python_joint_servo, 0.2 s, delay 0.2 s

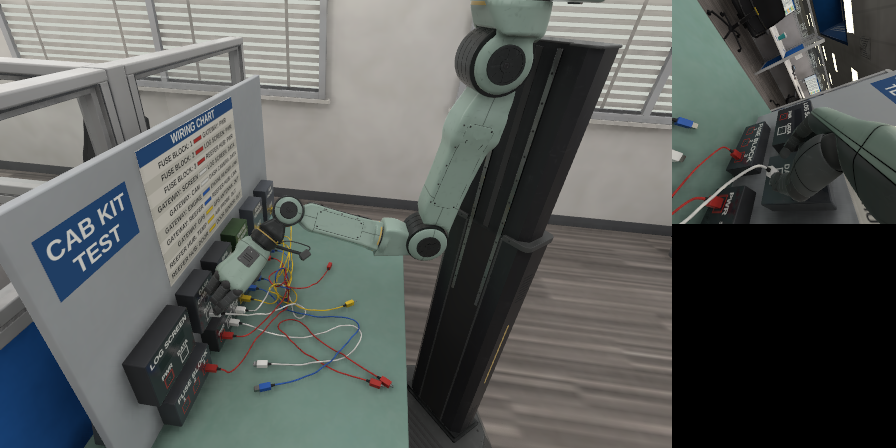R joints 31 4 103 36 -66 -82, 607 -182 201, 43 -29 -85, 75 64 17, 14, tips 19 33 148, 20 80 150, 8 53 88, -13 48 81. Torso joints 832. Base. Camera 738 468 816, -47 -70 -53, -84 54 4
arm.servo_j([0.541, 0.065, 1.803, 0.636, -1.148, -1.427])
arm.gripper.move(0.014)
arm.move_thumb(0.019, 0.033, 0.148)
arm.move_index(0.020, 0.080, 0.150)
arm.move_middle(0.008, 0.053, 0.088)
arm.move_ring(-0.013, 0.048, 0.081)
torso.move(0.832)
base.move(0.000, 0.000, 0.000)

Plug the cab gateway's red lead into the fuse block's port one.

arm.servo_j([0.527, 0.015, 1.947, 0.603, -1.220, -1.355])
arm.move_thumb(0.019, 0.032, 0.149)
arm.move_index(0.020, 0.081, 0.150)
arm.move_middle(0.008, 0.052, 0.089)
arm.move_ring(-0.013, 0.048, 0.080)
base.move(0.000, 0.000, -0.001)
